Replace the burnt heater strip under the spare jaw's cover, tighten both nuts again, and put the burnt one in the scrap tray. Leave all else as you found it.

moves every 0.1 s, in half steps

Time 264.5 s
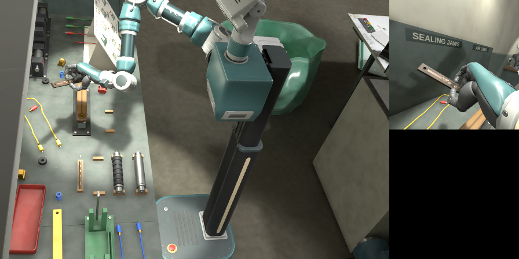C546 R435796565427567488441447561007t518531607i518562608m507545564r490541558l478541552e488725620

B501570498
B501573498
B502575498
B502576498
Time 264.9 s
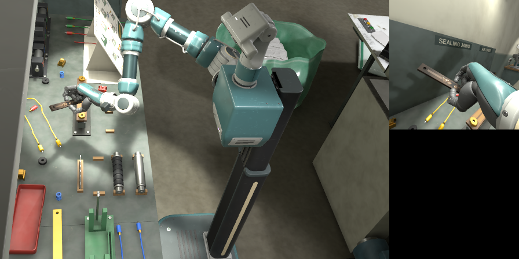C546 R439796537427567488442447562007t518531607i518562608m507545564r490541558l478541552e494725592

B502576498
B501574498
B501572498
Ri500495497r500501499 B501568498
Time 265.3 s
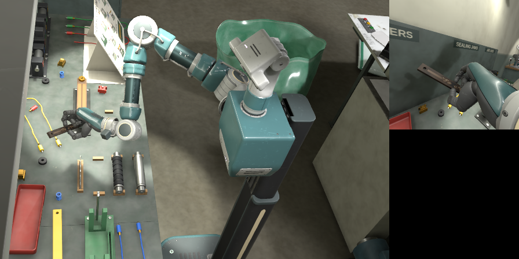C546 R444796508427567488442447562007t518531607i518562608m507545564r490541558l478541552e499725563

B501564499
B501559499
R502498500 B501553499
B501546498
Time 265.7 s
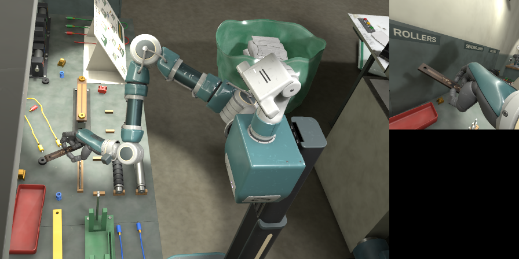C546 R448796485427567489442447562007t518531607i518562608m507545564r490542557l478541552e503725539

B501538499
B501530499
B501522500
B500514499
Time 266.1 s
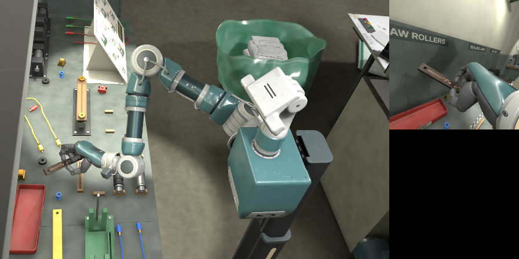C546 R449796474427567489442447562007t518531607i518562608m507545564r490542557l478541552e505725526

hold
hold
hold
hold
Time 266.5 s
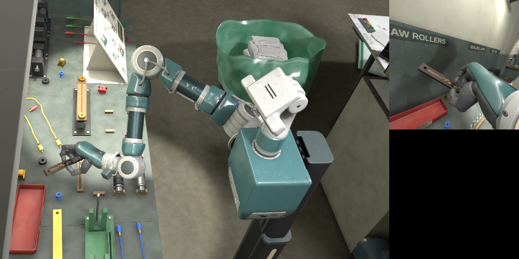C546 R449796474427567489443447563007t518531607i518562608m507545564r490542557l478541552e505725525

hold
hold
hold
hold
hold
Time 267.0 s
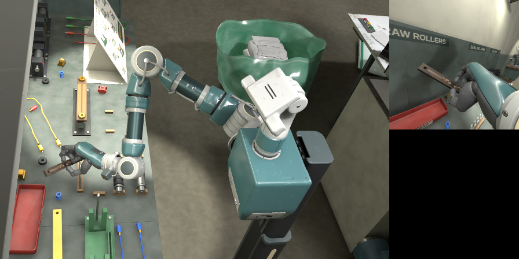C546 R449796474427567489442447563007t518531607i518562608m507545564r490542557l478541552e505725524

R486508490506488489500
R469520481514474475500e511490520
R449532472522462460500e517506540
R436542468529454451500e513526541
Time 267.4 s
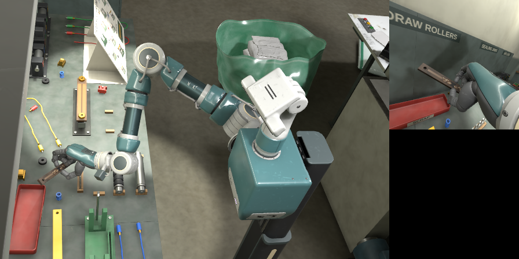C546 R445799471436575486430451552007t518531607i518562608m507545564r490542557l478541552e506725528

R425546461536450446500e501534520
R420550456541450443500e481524471
R423552451542456447500e467504422
R429548451541460453500e462498389
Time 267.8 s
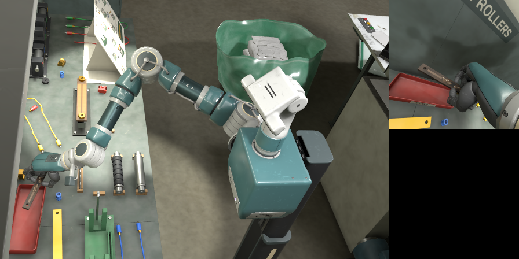C546 R429812463478597496403478510007t518531607i518562608m507545564r490542557l478541552e504728523

R443554459537468464500e465528394
R456560467530478473500e473568419
R479562483518488485500e483578456
R495552495e491562481
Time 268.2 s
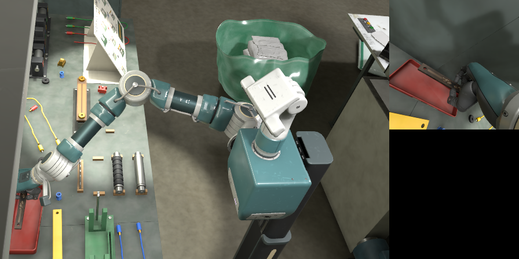C546 R420824456497599514400499491007t518531607i518562608m507545564r490542557l478541552e498738506

R502530500502498500500e497534492
R504512499e499514494
Re499508496
hold
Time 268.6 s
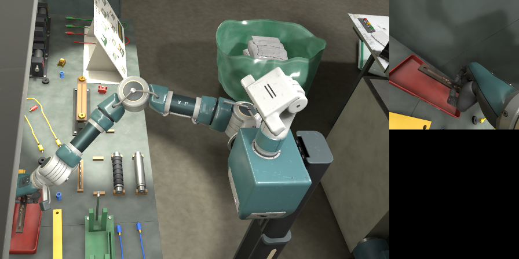C546 R420828457498599515400499490007t518531607i518562608m507545564r490542557l478541552e498742506

hold
hold
hold
R501518508
R499536518498498500500
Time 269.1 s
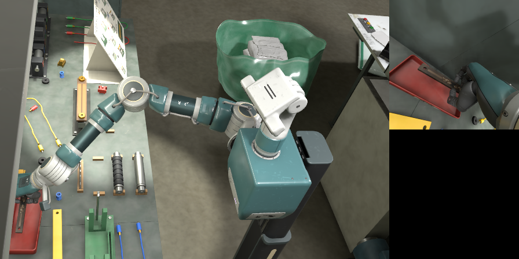C546 R420828457497599515400499490007t518531607i518562608m507545564r490542557l478541552e498742506

R500548522e505552519
R499544518496498501500
R502538510
R500528502
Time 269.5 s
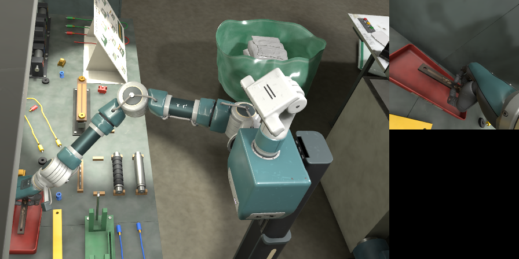C546 R419838461498599513401499489007t518531607i518562608m507545564r490542557l478541552e499751509

R504526497
R504524497
R504514499
hold
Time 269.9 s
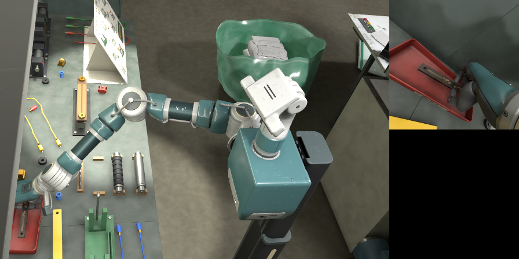C546 R419843461497599513401499489007t518531607i518562608m507545564r490542557l478541552e499754507

hold
hold
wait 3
Rt500501500i501497499
Rt500499500i500499500
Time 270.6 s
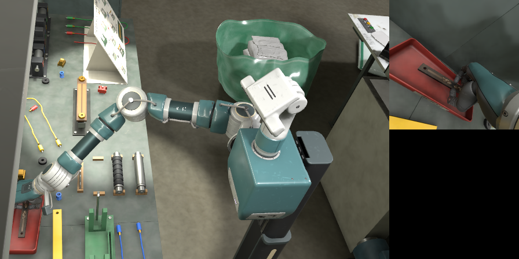C546 R419843461497599513401499489008t518530607i518562608m507545564r490542557l478541552e499754508

Ri500501500
Rt500498500i500502500
Rt500498500i500503500
Rt500497500i500503500m500500501
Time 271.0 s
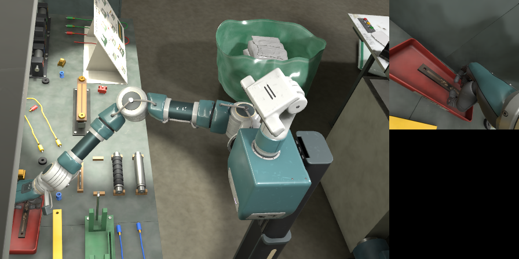C546 R419843461497599513401499489012t518528607i518564608m507545564r490542557l478541552e499754508

Rt499497499i499505499m500499505r500500502l500499502
Rm500499507r500498506l501497503
Rm500499507l501498505
Rm500500505r500500504
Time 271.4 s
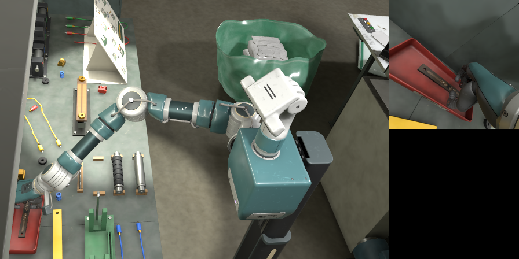C546 R419843461497599513401499489015t517526606i517569607m507543571r490540562l479539555e499754508

R504486497r500501503l500500503
R504466497r500500502l500500503
R502446498l500500502
R502434498m500500501r500499501
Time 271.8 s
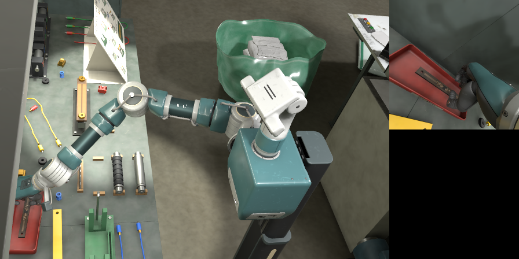C546 R419837461497599513401499489016t517525606i517569607m507544574r490541565l478539559e499750509

R502434500
R504442499r500500501
R504460499
hold
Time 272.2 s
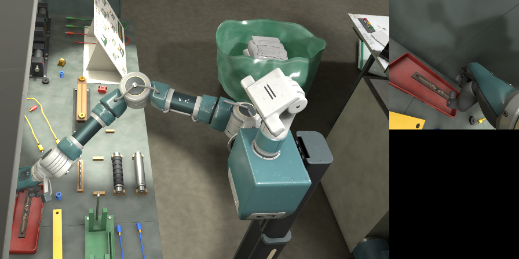C546 R420826461497599512401498489016t517525606i517569607m507544574r490540566l478539559e499743512

R502496500502500498500
hold
hold
R504476497t500497500i500503500
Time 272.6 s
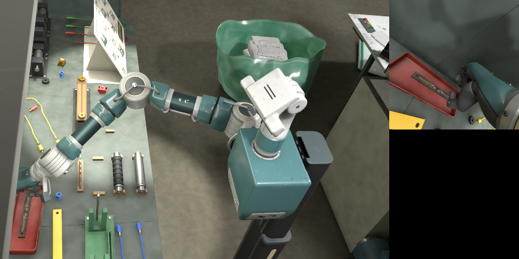C546 R420826461498599513401500489016t517525606i517569607m507544574r490540566l478539559e499743512

R506452499498502502500t499491501i499508500
R517432503488506514500t498486507i498513507
R533432507477512524500t498485513i498516515
R544440511469518533500t499485515i499517516
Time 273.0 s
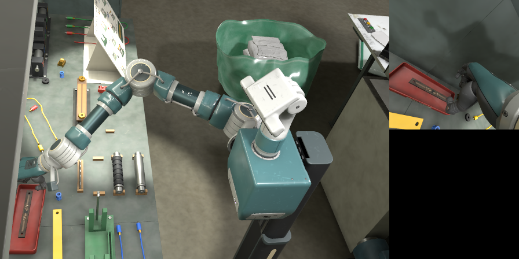C546 R423813462487599503401488495041t515509616i515586620m507544574r490540566l478539559e502737520

R548452509466520538500t502489510
R550462506466524540500t502493505
R547464505468526540500t501496502
R537472502477522532500t499498501
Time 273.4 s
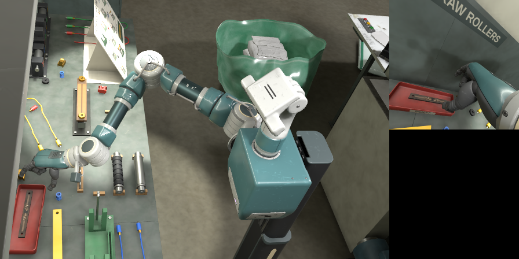C546 R431804463460591486409463517054t516500625i515594626m507544574r490540566l478539559e508740535

R526480498484516525500e503486504
R521488493489512518500e485428460
R521488495490512516500e480380424
R521484503490514516500e485376407
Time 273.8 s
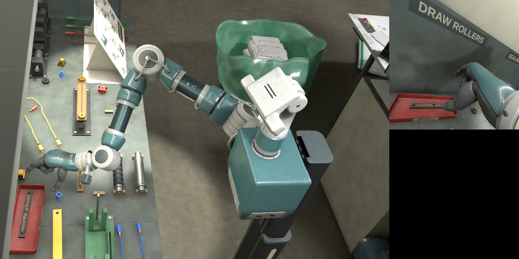C546 R435802463449584482415454527054t515499625i515594626m507544574r490540566l478539559e506729529

R524478508485520523500e490412412
R532472509482526529500e489462433
R533476505484526529500e486496454
R527482502488522524500e487512470
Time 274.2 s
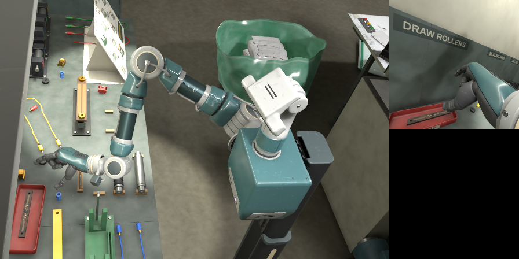C546 R440796465431570484432443546054t515499625i515594626m507544574r490540566l478539559e504717515

R516492499492514513500e491514483
R508496499e497506492
hold
hold
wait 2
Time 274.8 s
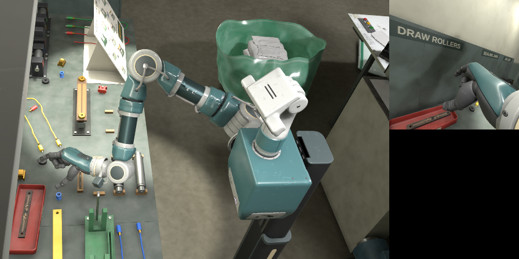C546 R441795465427567485436442551054t515499625i515594626m507544574r490540566l478539559e503718512

hold
R504500497500500502500
hold
hold
hold
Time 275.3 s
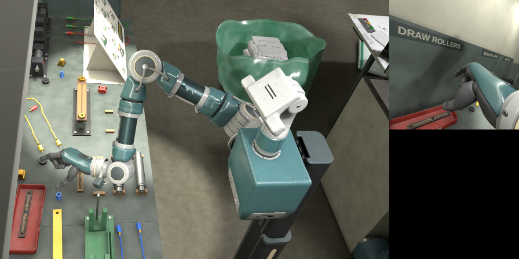C546 R441796465427566485437441550054t515499625i515594626m507544574r490540566l478539559e503719512

hold
hold
hold
hold
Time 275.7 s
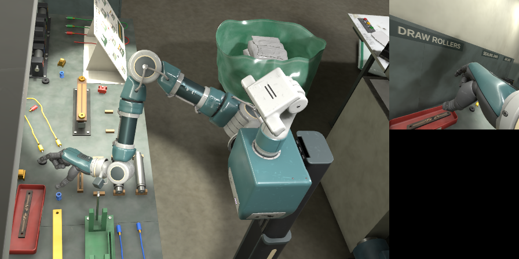C546 R441796465427566485437441550054t515499625i515594626m507544574r490540566l478539559e503719512

hold
hold
hold
hold
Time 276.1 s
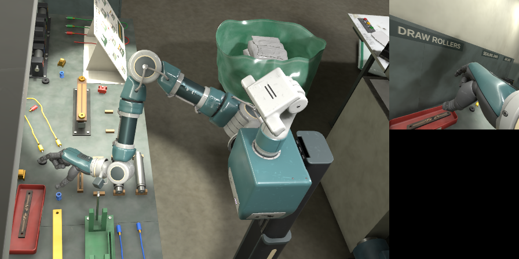C546 R441796465427566485437441550054t515499625i515594626m507544574r490540566l478539559e503719512

done
